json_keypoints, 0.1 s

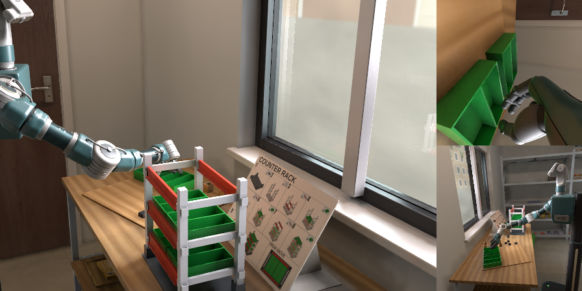R 631 220 82, 63 43 -64, -56 83 0, 17, tips 15 31 124, 24 63 126, 7 62 125, -10 40 66, -21 39 59. Base. Camera 394 -1628 776, 21 93 -30, 98 -21 2
{"arm": {"points": [555.3, 167.7, 159.1, 641.7, 204.3, 82.2, 620.9, 234.8, 82.1], "thumb": [15.2, 30.9, 124.2], "index": [24.1, 63.0, 125.8], "middle": [6.8, 62.5, 125.4], "ring": [-9.8, 39.8, 66.1], "little": [-21.5, 39.4, 59.4]}, "base": [0.0, 0.0, 0.000]}

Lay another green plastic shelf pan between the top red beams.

{"arm": {"points": [555.5, 167.4, 152.6, 641.9, 203.9, 75.6, 621.2, 234.4, 75.6], "thumb": [15.4, 31.5, 124.2], "middle": [6.8, 62.6, 125.4], "ring": [-9.9, 40.6, 65.1], "little": [-21.3, 39.5, 59.4]}}
